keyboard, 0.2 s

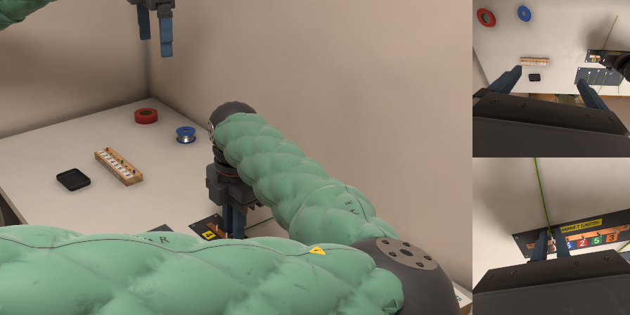R -1 606 807, 0 100 0, 61 0 -79, 16. L -154 319 1021, 0 100 0, 46 0 -89, 110. Camera 1419, 0 49 87, 100 0 0

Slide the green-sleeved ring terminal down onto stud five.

R> x16
